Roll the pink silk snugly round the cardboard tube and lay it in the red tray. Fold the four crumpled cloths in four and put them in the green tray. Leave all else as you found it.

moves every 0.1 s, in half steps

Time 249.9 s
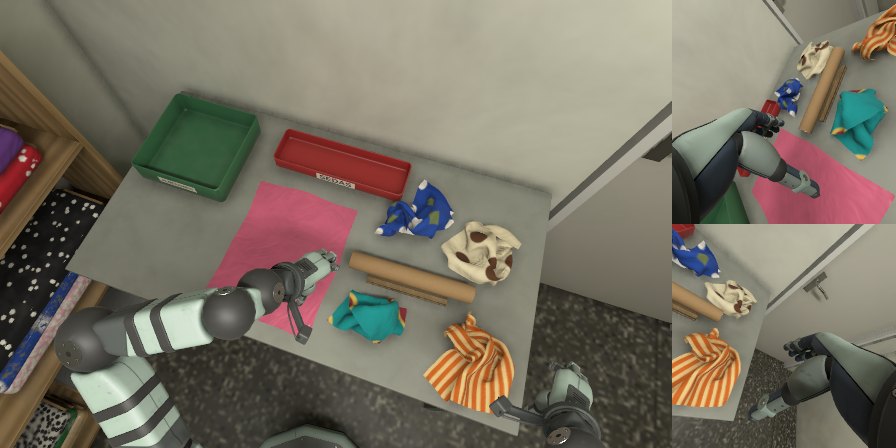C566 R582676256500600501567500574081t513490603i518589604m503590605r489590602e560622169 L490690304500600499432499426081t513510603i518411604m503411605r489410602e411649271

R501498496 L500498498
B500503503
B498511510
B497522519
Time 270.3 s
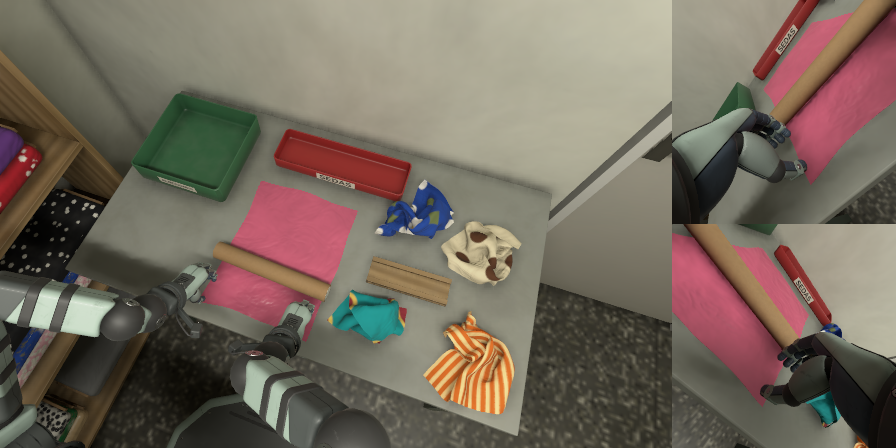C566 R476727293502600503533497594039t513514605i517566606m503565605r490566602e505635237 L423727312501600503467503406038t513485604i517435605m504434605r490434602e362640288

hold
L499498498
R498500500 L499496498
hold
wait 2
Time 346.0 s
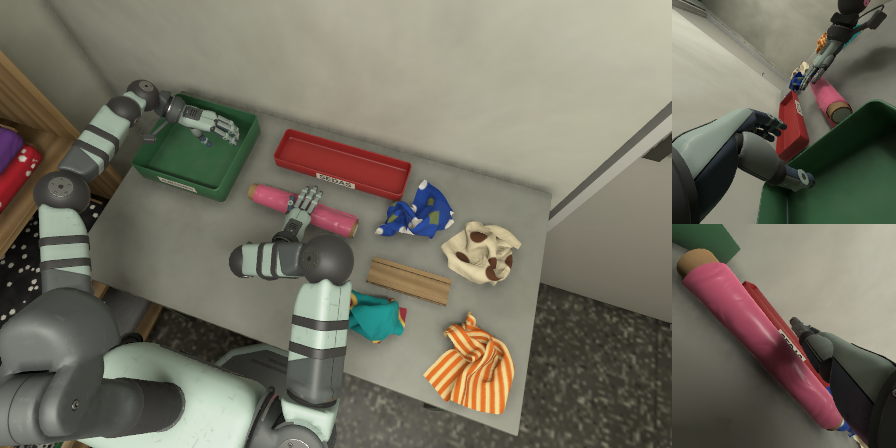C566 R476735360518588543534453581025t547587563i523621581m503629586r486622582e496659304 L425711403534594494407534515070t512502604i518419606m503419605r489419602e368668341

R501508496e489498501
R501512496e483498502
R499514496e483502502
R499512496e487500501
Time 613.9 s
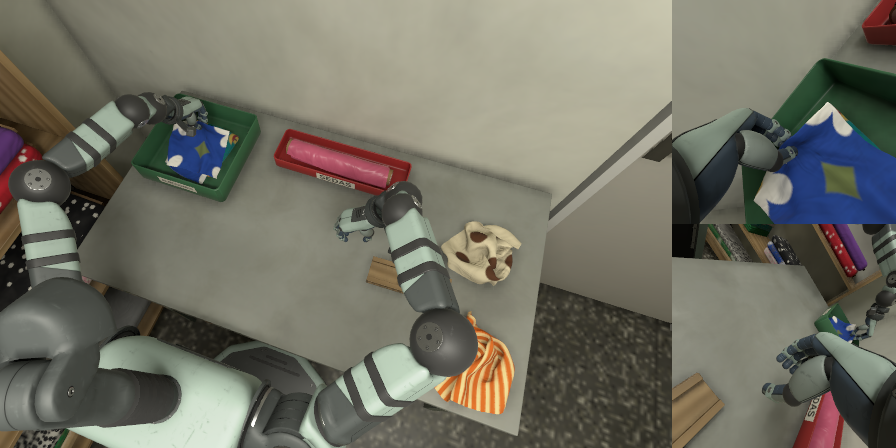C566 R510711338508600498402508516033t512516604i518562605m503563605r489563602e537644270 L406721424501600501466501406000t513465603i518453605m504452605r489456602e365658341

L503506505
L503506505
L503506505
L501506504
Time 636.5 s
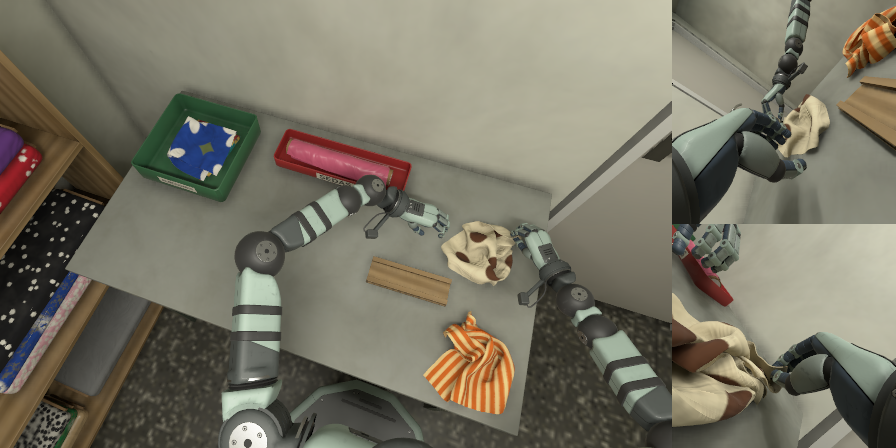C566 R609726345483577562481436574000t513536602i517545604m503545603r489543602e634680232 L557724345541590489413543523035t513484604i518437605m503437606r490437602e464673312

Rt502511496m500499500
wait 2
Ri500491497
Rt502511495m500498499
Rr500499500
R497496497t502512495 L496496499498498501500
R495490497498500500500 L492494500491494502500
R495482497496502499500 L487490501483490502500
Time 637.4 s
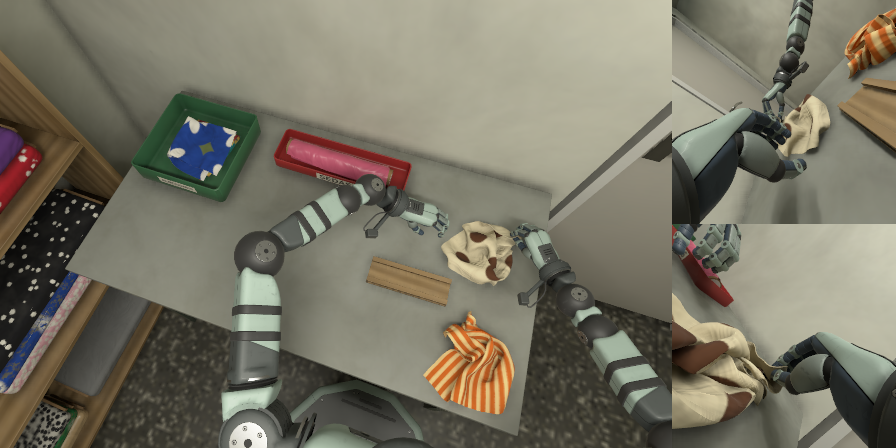C566 R609726345483577562480436574000t512536603i517545605m503545604r489542602e634679232 L556724346541591488412542521035t513484604i518437605m503437606r490436602e463673312

R491478496495502497500 L482488499477486502500
R491476496493502496500 L479484501474482504500
R491474496490504498500 L479484501474482506500
R489472495492504498500 L479484501472482505500t500501500
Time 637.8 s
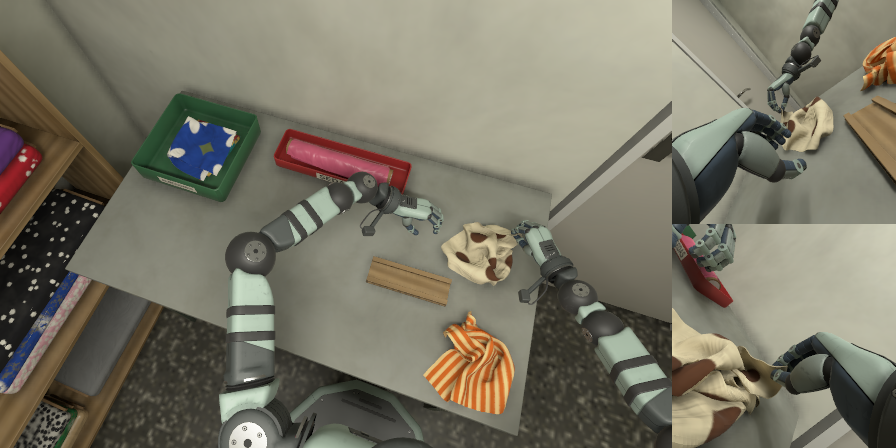C566 R607721344485581557481441578000t512536603i517545605m503545604r489542602e634674231 L552721346540588475409541501035t513484604i518437605m503437606r490437602e459673312

R491472496492502498500e496482499 L479484501472482503500
R491470494490504498500e496482499 L479484501472482503500
R489464493491504496500 L482484499475482502500
R485456492490506498500 L480486497476482498500
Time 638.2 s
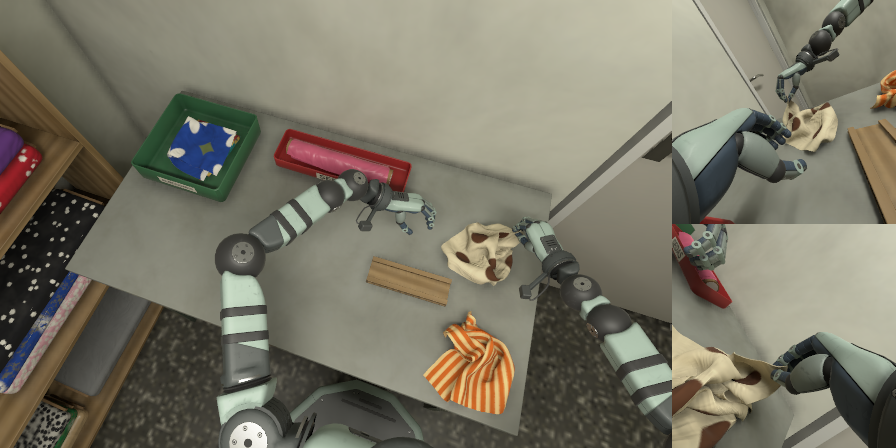C566 R606714343489585552482447583000t512536603i517546605m503545604r489542602e633669230 L548717346542583463409537480035t513485604i518437605m503437606r490437602e454674311

R484446492490510499500 L480486497475480494500
R482438489488510499500 L480486497475480494500
R480436489486510497500 L483486496477480492500
R480436489486510497500 L485486496477478492500i500499500r500499500
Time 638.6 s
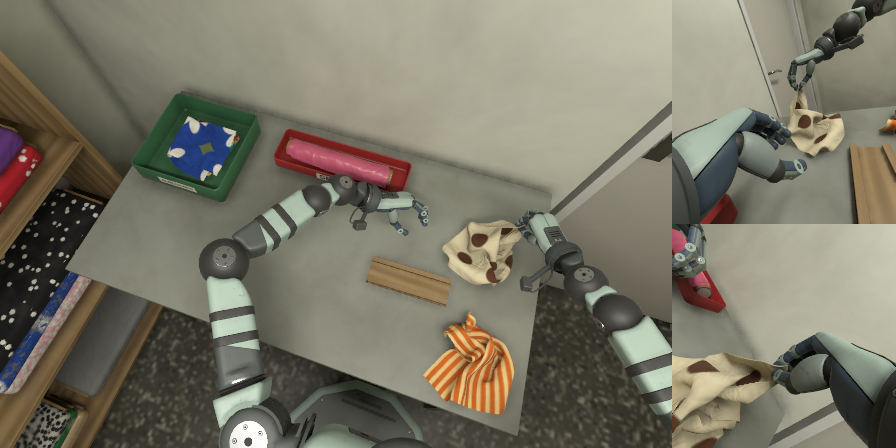C566 R602702341493589545488454588000t512537603i517546605m503545604r489542602e630659230 L544714345552573455416535459035t513485604i518437605m503437606r490437602e446677309

R482436489488512499500 L483486496475478492500e465526491
R482434491488512499500 L483488496475478492500
R482434491488510499500 L483488496477480492500
R482434489488510499500 L483486494478480490500m500499499
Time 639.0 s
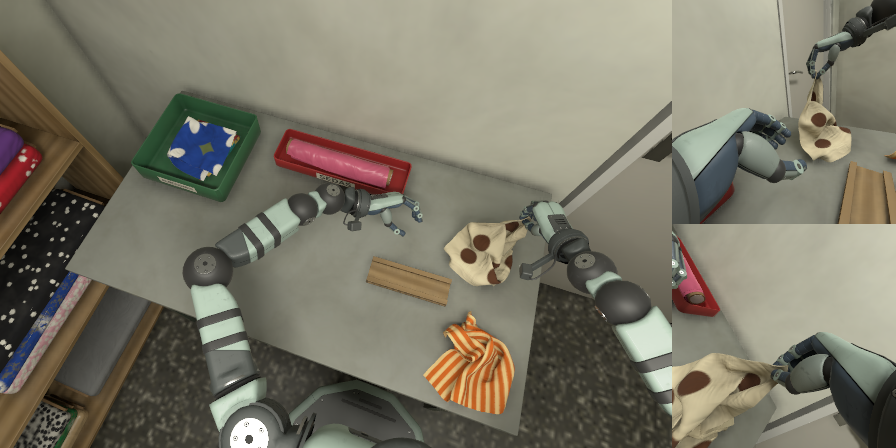C566 R598688339497593537495463593000t512537603i517546605m503545604r489542602e624648231 L541711345564561453426531440036t513485604i518436605m503437606r489436602e438681307

R484436490488510499500 L485486494478478490500
R484438492490510498500e464464513 L485486494478478488500m500499500
R485442492492512498500e465470514 L485488492481478487500
R485442492494512500500 L488490491483476487500t500501500
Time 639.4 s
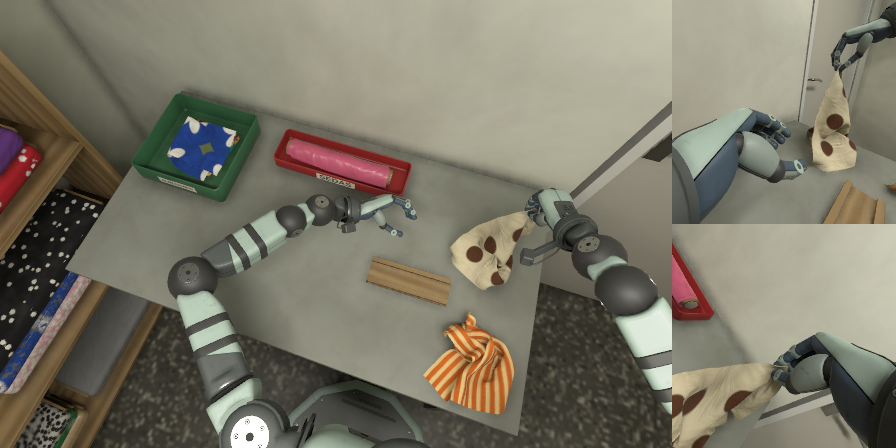C566 R595675337501596529503471596000t512537603i517546605m503545604r489542602e616639233 L538708344576547456440525424036t513485604i518436605m503436605r489436602e430685303

R485442492496510501500 L490488491483476487500
R487440493496510501500 L488488491481476485500
R487442493494510500500 L488488491481476485500
R487444493494510500500 L490488491483476485500
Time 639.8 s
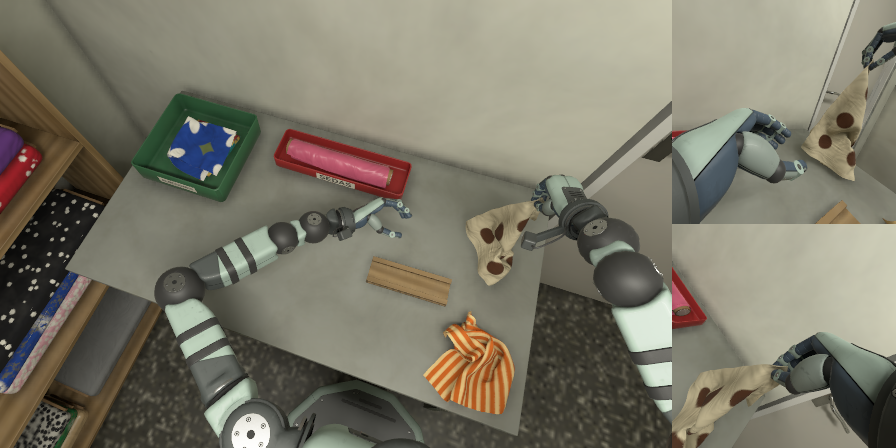C566 R591662335502597525510475596000t512537603i517546605m503545604r489542602e607632234 L536705342588532466458518411037t513486604i518436605m503436605r489436602e424688299

R487442493496512501500 L490488489483478485500
R487442493496512499500 L490488489483478485500
R486442490494510499500 L490488489483476487500
R488446491494510500500 L490490489483478487500
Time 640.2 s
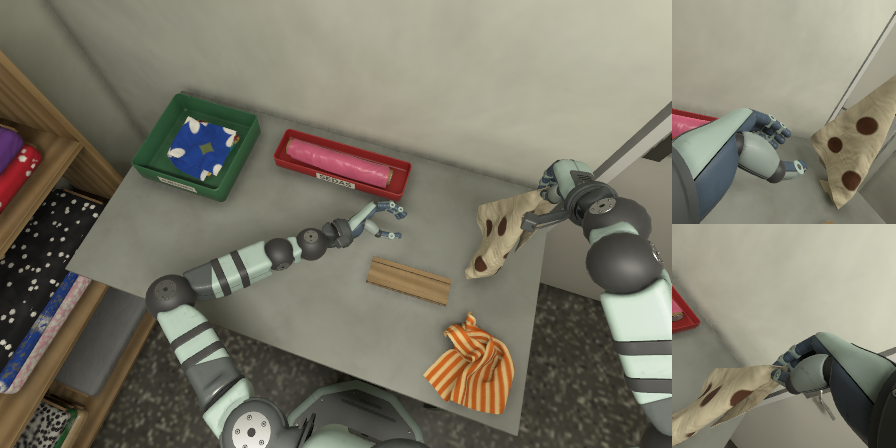C566 R588649334504598521518479596000t512537603i517546605m503545604r489542602e595625236 L534703341596519479477509403037t513486604i518436605m503436605r489436602e420689296

R489450493496510501500 L492490490485480488500
R493458494498508500500 L494492492488482491500i500499500r500499500
R495470495498506500500 L495494495491488494500
R497482495 L499494496495494495500
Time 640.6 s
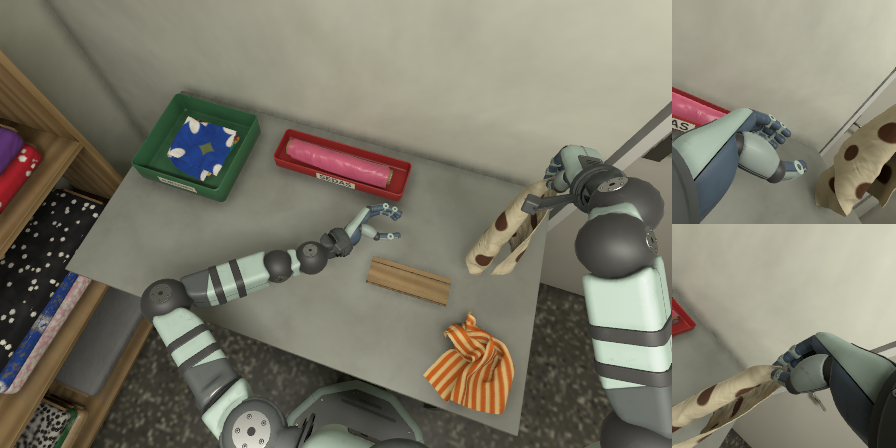C566 R586640333505598518524482595000t512537603i517546605m503545604r489542602e583623239 L532701340599510490490500400037t513486604i518435605m503436605r489435602e418690294

L501496496
R503498497 L503498497500500500500
hold
hold
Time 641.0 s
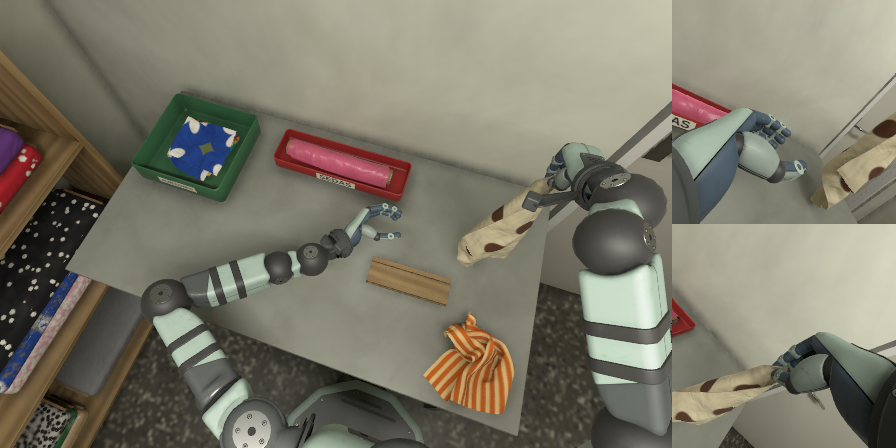C566 R586640333505598517525482595000t512537603i517546605m503545604r489542602e582623240 L532700340599509491491500400038t513486604i518435605m503436605r489435602e418690294

hold
R501500496
R503502495 L503498497
hold
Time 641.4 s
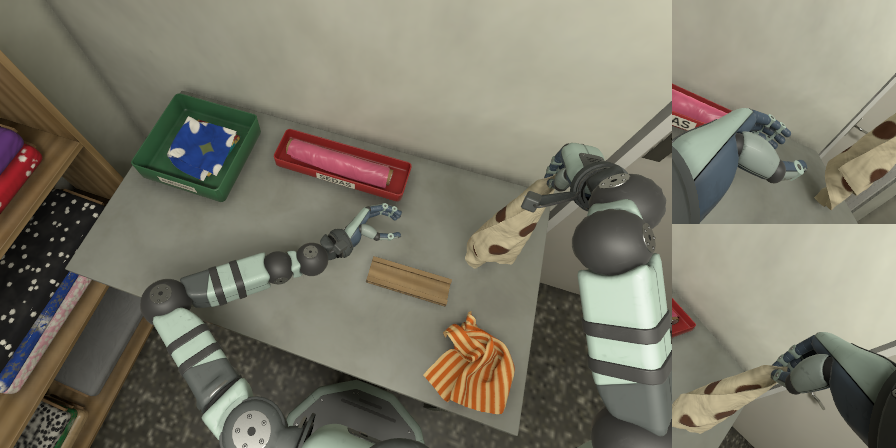C566 R586640333505598517525482595000t512537603i517546605m503545604r489542602e582623240 L532700340599509491491500400038t513486604i518435605m503436605r489435602e418690294

R503500495
L503500497
hold
hold
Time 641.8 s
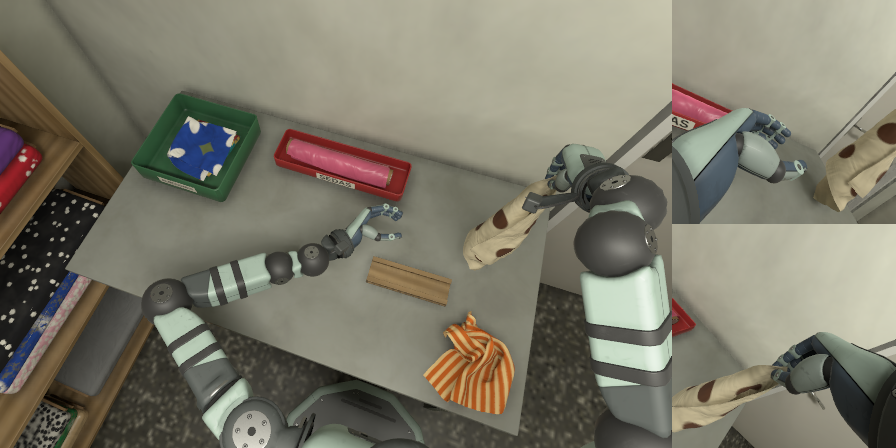C566 R586640333505598517525482595000t512537603i517546605m503545604r489542602e583623239 L533700340599509491491500400038t513486604i518435605m503436605r489435602e418690294

L500498498
hold
hold
hold
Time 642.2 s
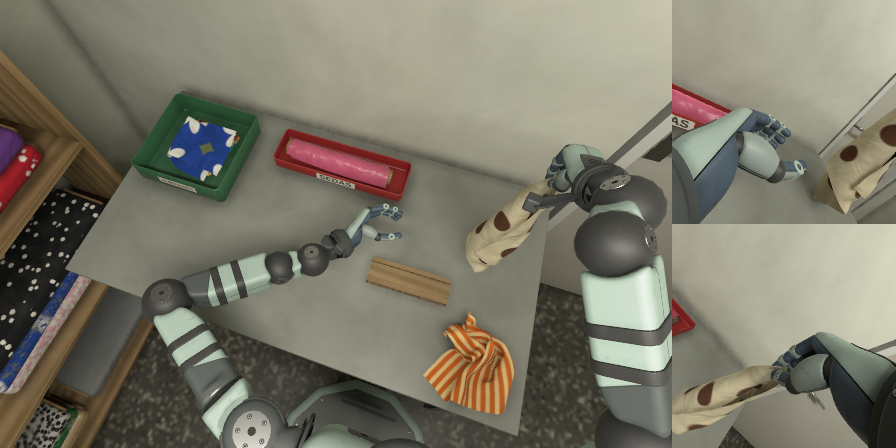C566 R586640333505598517525482595000t512537603i517546605m503545604r489542602e583623239 L533700340599509491491500400038t513486604i518435605m503436605r489435602e418690294

hold
hold
hold
hold
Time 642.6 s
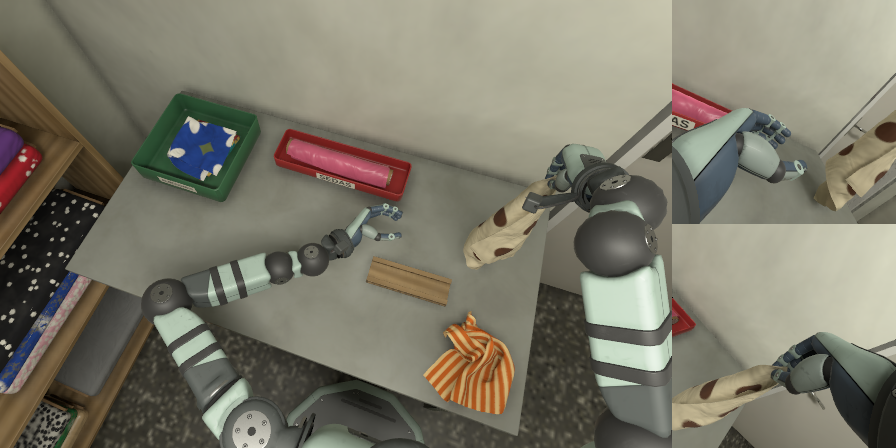C566 R586640333505598517525482595000t512537603i517546605m503545604r489542602e583623239 L533700340599509491491500400038t513486604i518435605m503436605r489435602e418690294

hold
hold
hold
hold
